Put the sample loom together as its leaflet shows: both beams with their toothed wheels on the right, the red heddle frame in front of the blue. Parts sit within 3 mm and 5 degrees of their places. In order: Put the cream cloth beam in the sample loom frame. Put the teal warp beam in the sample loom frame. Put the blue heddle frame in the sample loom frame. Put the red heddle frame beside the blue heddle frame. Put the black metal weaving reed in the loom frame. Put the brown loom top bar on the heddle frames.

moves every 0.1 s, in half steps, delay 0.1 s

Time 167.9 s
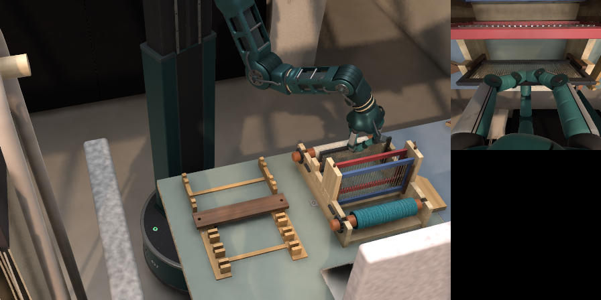C544 R602774537499600504403498523003t500494651i506504650m486508652e535735577

R498516501
hold
R498500501
hold
Rt500509494i489494493m514492492
R500502500t500503498i496498498m505497498
Rt500499500i501500500m499500500
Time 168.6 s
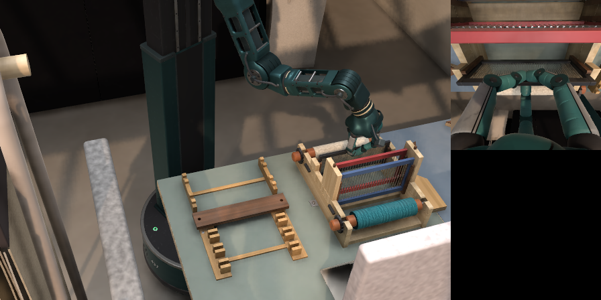C544 R602776537500600504403499523005t500493651i507504650m485508652e534736577

Rt500499500i501501500
Rt500498500i502501500m499501500
Rt500498500i502501500m499501500
Rt500492500i505503500m495503499
Rt500485501i512507502m490506500
Rt500484501i514508502m489506500
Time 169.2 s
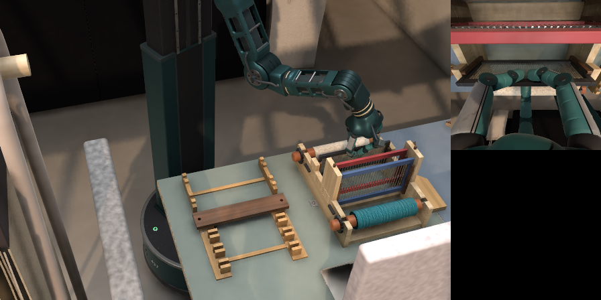C544 R602777537500600504403499523016t500486651i511506650m481511652e534736577

Rm493504501
Rt500495500m498501500
Rm502499500
Ri501501500
hold
hold
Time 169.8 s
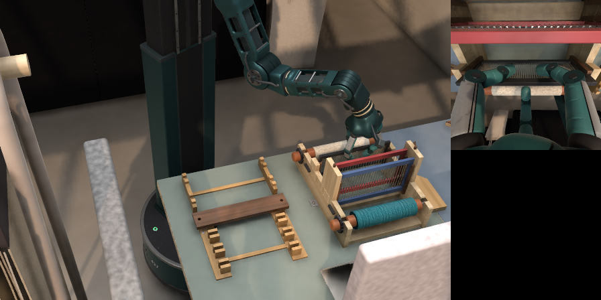C544 R602777537500600504403499523040t500472652i524514652m475515652e534736577

R500478500t500494500i506503500m495503500
R499456498t500488500i511506500m490506500
R492446496t500484500i514508500m486508500
R481450494t500483500i515509500m485509500
R466466491t500483500i516509500m485509500
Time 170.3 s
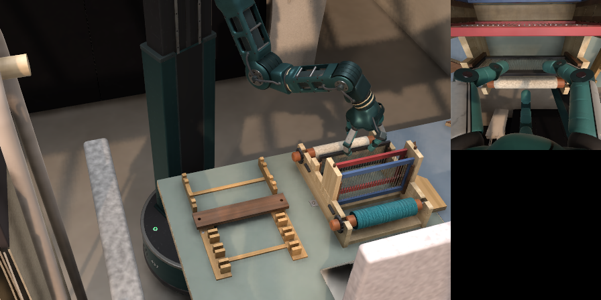C544 R601769537500600503403499523067t500458652i536521652m464521652e535735576

R449482488498500501500t500483500i516509500m484509500
R427494482m489506500
R409498478497498500500
R395500474
R387502472498498501500
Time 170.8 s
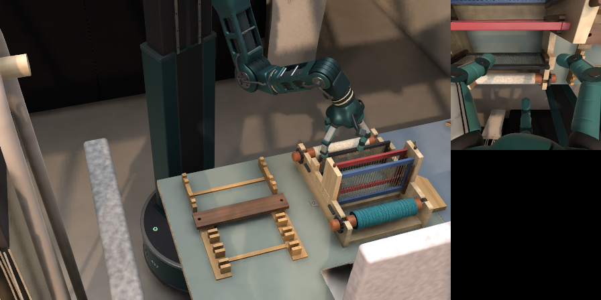C544 R584765532500600502403500523107t500438652i553531652m447531653e527738577

R386504465498500501500
R388508461498500501500
R394514455498500501500
R397520450
R401528442
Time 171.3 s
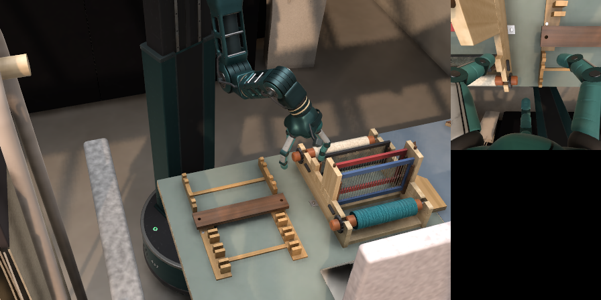C544 R555767523501600500403501522107t500438652i554531652m446531652e514742579

R405532436
R408534431
R413536430498500501500
R422534436
R432532443
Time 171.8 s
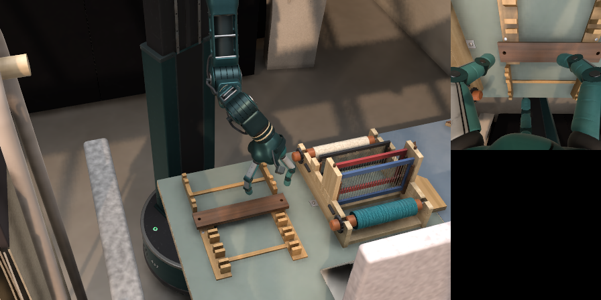C544 R531775506501600500402501522107t500438652i554531652m446531652e507740573

R445536456
R458542467
R474544479
R487542490
R496528498
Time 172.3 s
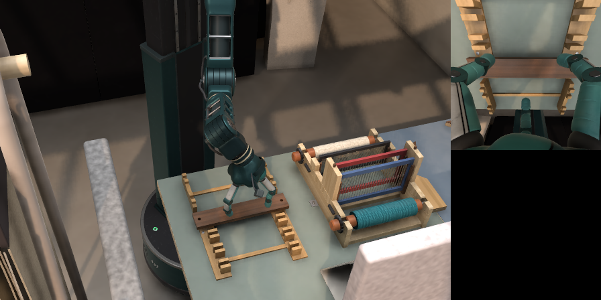C544 R520786497500600500402500522107t500438652i554531652m446531652e503738566

hold
hold
hold
R500514500t500506500i497498500m502499500
R502532499t500512500i492496500m507496500
R500548500t500513500i489494500m510494500
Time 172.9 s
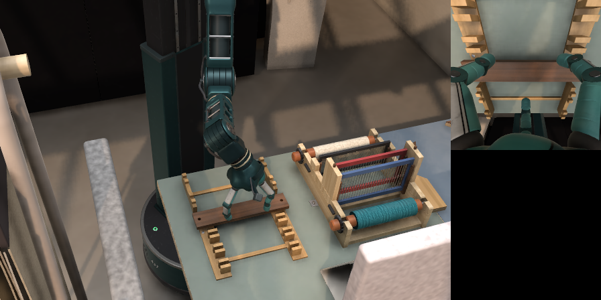C544 R520789497500600500403500522106t500439652i553531652m446531652e502738567

R500552500t500507500i489494500m510494500
R500544500t500503500i489494500m510494500
R500532500t500505500i490494500m510494500
R500516500t500510500i490494500m499500500
Rt500512500i490494500m497502500
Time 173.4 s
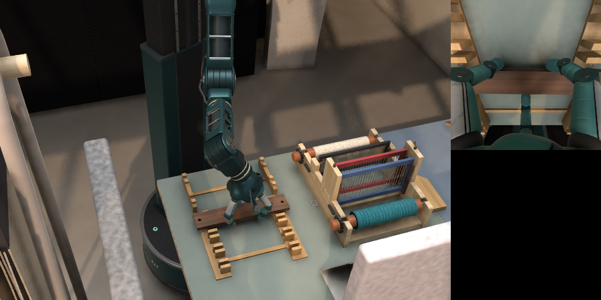C544 R520800497500600500403500522074t500453653i537521652m460523653e502738567

Rt500512500i502501500
Rt500512500
Rt500509500i501501500
R501500502501500502500t500503498i488493498m509495499
Rt500507496i480489495m518490497
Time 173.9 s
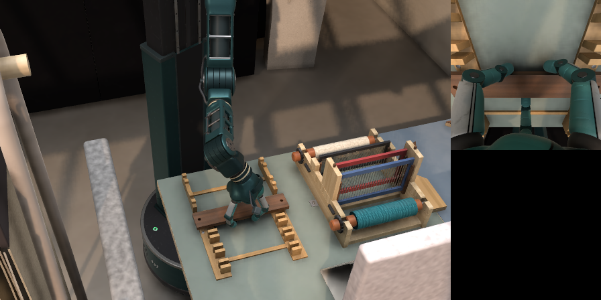C544 R520800497500600500403500522065t500470653i535520653m456525653e502738567

R500500500t500511495i479488492m523487495
Ri486492494
Rt500511496i485491494m524486494
hold
hold
hold
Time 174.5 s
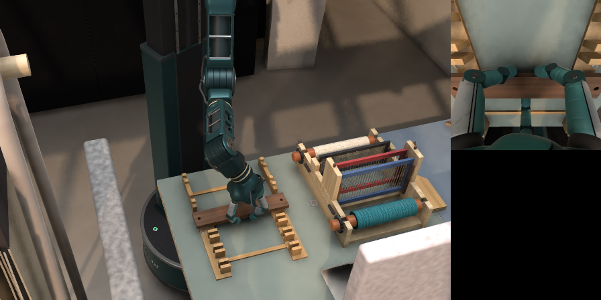C544 R520801497499600500403499522050t500475650i521512650m456525653e503738567

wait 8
R500498500
R500486500
R500470500
R500454500
R500442500
R500432500
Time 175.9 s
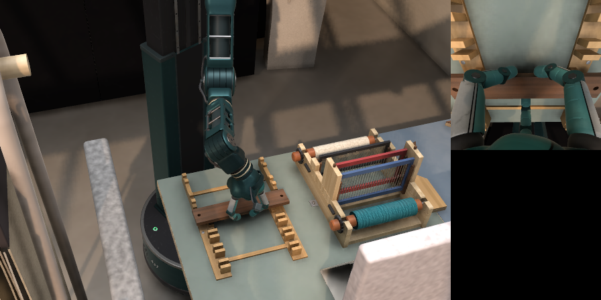C544 R520795497499600500403499522049t500476650i521512650m456525653e503738567

R500428500
R500440500
R502458499
R502478499
hold
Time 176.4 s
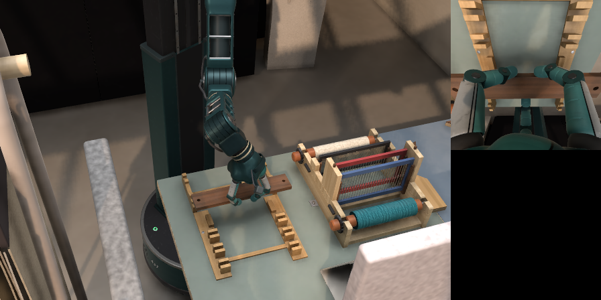C544 R520780497499600500403499522049t500476650i521512650m456525653e503737565

R500498500
hold
R500496500
R500478500
R503454500
R508428501
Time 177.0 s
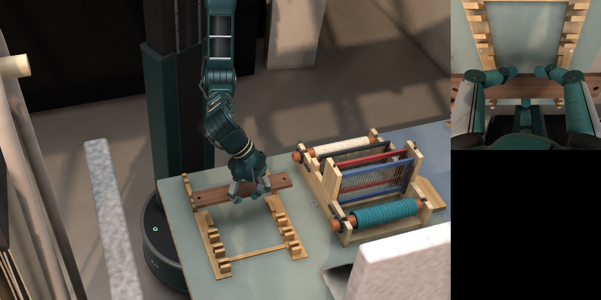C544 R520778497499600500402499522049t500476650i521512650m456525653e503737564

R521412504
R540408507
R562414509
R581432512
R595452514
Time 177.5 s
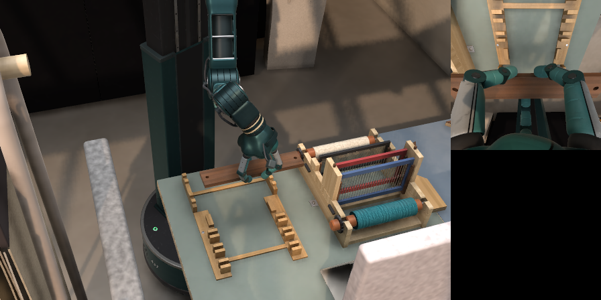C544 R528757498499600500403499522049t500476650i520512650m456525653e506734558

R603472518503500500500
R608484517
R609496518
R609500516
R608500517500500500500
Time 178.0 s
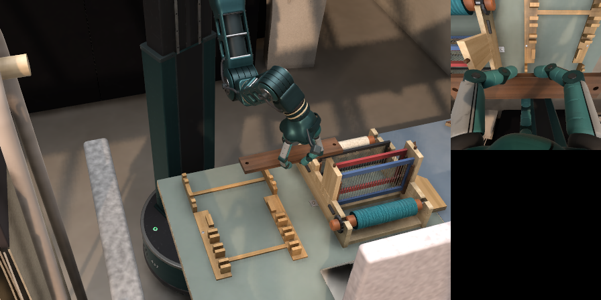C544 R554750502499600501403498522049t500476650i520512650m456525653e519730556

R609498518
R610498517502500499500
R610498517
R608498517
R605498516500500500500
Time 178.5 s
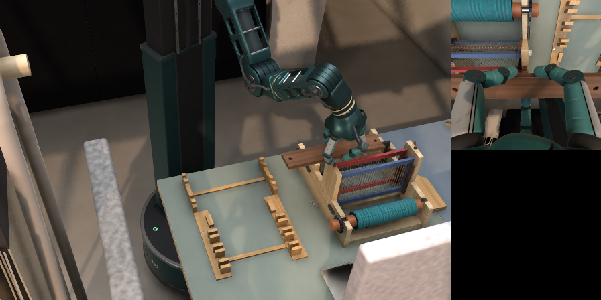C544 R582750506498600502403498522049t500476650i520512650m456525653e533725556

R599500516
R588500514
R568504511
R549510508
R528520504
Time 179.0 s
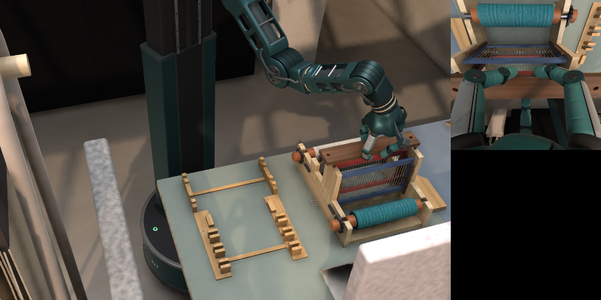C544 R606751510498600503403497522049t500476650i520512650m456525653e547717556

R516526501
R506520501
hold
hold
hold
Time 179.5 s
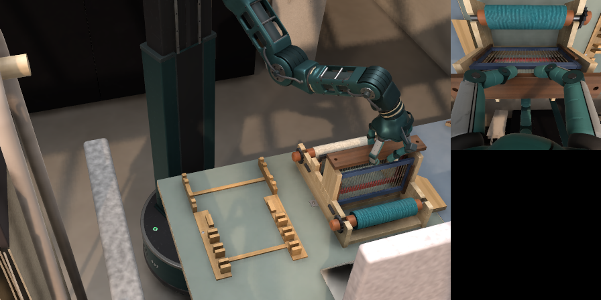C544 R610755511498600502403497522049t500476650i520512650m456525653e548717557

R500500500
R500502500503500500500
R500504500
R499504498
R499506498
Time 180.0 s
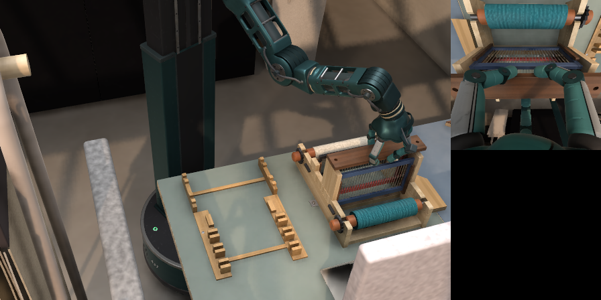C544 R610756511498600503403497522049t500476650i520512650m456525653e548716557

R498508501
R498508501
R500506500
R500504500
R500500500
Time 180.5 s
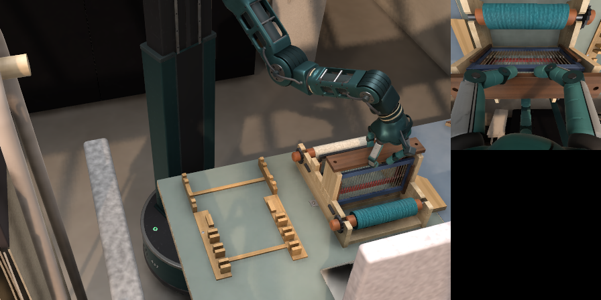C544 R610758511498600504403497522049t500476650i520512650m456525653e548717557

hold
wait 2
R500504500
R500508500
R500508500
hold
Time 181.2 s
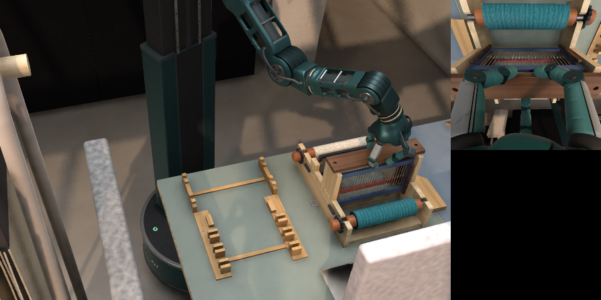C544 R610759511498600504403497522049t500476650i520512650m456525653e548717557

hold
R500500503498500501500i489494495
Rt500498501i498499499m519489497
Rt500481503i515509503m506497500
Rt500470503i526515503m496502500
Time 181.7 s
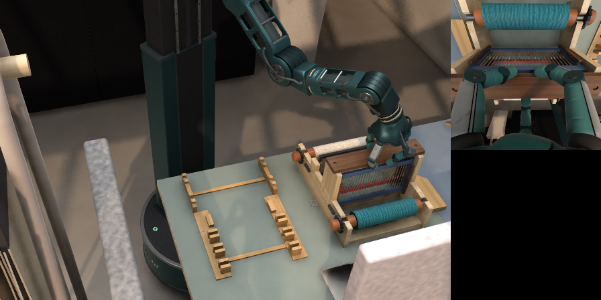C544 R610759511497600503403497522051t500474650i522513650m456525653e548717557

Rt500472501i527516502m494503500
Rt500485500m493504500
Rt500496500i506504499m497502500
R500496500
R500480500m501500500
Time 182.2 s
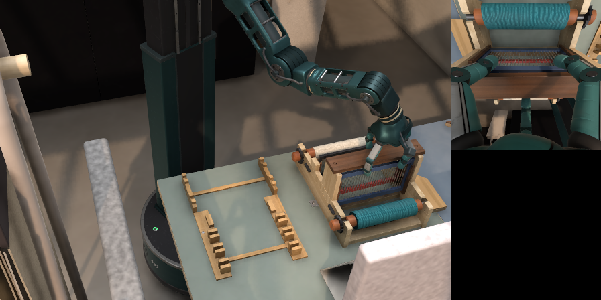C544 R610759511497600503403497522097t500444653i549529653m451529653e548717557

R498462501
R498448504
R497442510
R496446521
R491456534
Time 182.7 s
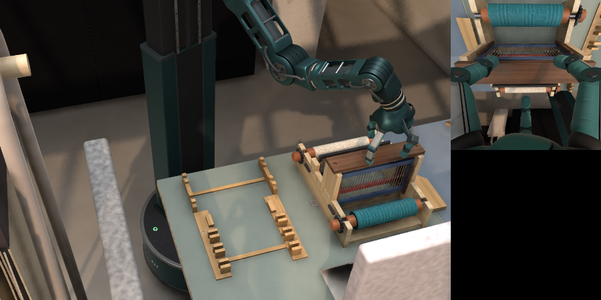C544 R609748512498600503403497522096t500444653i549528652m451528653e549716557

R485470546
R482480553
R484488549
R489494538
R494498519
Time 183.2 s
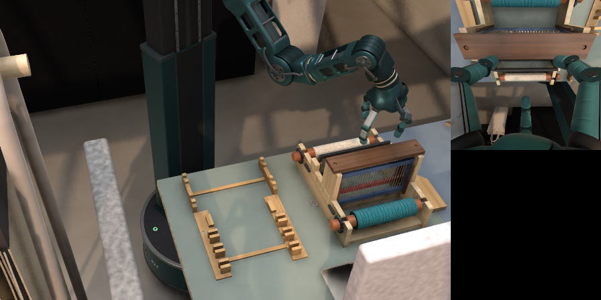C544 R606742524498600502403497522096t500444653i549528652m451528653e548720561

hold
R500500500
hold
hold
hold
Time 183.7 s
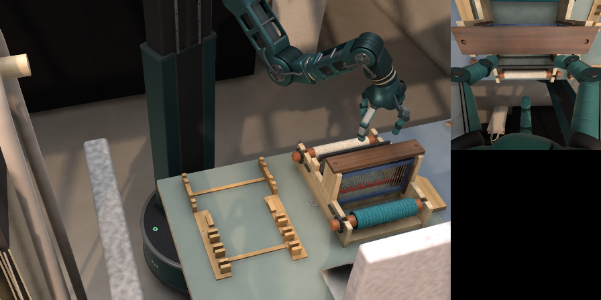C544 R605742525497600503403497522096t500444653i549528652m451528653e548721563

hold
hold
hold
hold
hold
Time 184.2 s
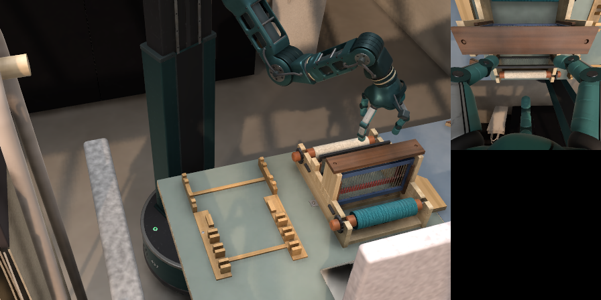C544 R605742525497600503403497522096t500444653i549528652m451528653e548721563

done
